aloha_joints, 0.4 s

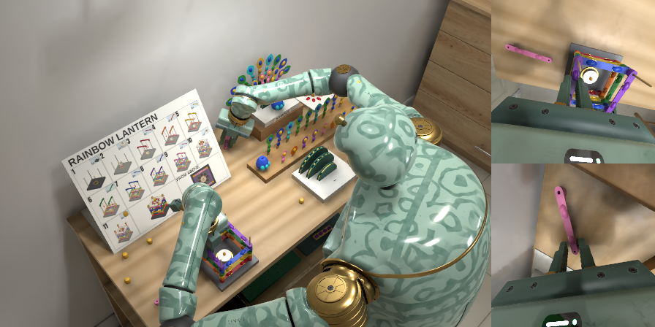R joints 96 39 -96 77 -120 71 -89, 662 -240 18, 29 11 -95, -89 -32 -31, 22. L joints 82 41 -66 118 129 -134 -75, 460 170 98, 0 0 -100, -29 -96 0, 11. Torso joints 219. Base. Camera 55 659 1166, 33 -56 -76, -86 -51 0
[1.426, 0.711, -1.146, 2.052, 2.250, -2.341, -1.317, 0.10, 1.673, 0.679, -1.678, 1.339, -2.088, 1.246, -1.551, 0.20, 0.219, 0.000, 0.000, 0.000]

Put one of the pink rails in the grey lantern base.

[1.425, 0.710, -1.147, 2.053, 2.249, -2.340, -1.316, 0.20, 1.673, 0.680, -1.678, 1.339, -2.088, 1.246, -1.552, 0.00, 0.219, 0.000, 0.000, 0.000]
